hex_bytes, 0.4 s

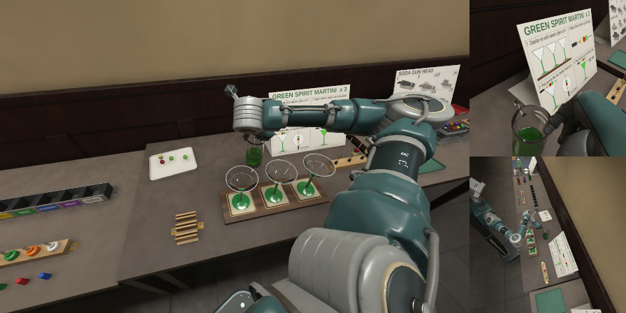R 62 383 477, -24 90 35, 83 0 56, 19, tips 15 23 125, 15 70 125, 6 43 74, -10 40 66, -22 39 60. Base. Head -38 46. Camera 1419, 0 72 70, 100 0 0

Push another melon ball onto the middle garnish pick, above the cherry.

A35501B0C83D7FB784CE4800800800800800800800800800800800800800800800800800800800800
